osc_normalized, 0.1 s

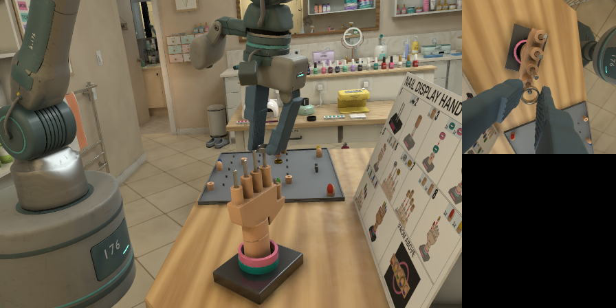R 557 -89 1104, -18 9 -98, -88 43 20, 23. Camera 688 -659 1291, -29 90 -33, 96 27 -10

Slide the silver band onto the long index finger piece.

[0.000, 0.001, -0.032, 0.000, 0.000, 0.000, 0.54]
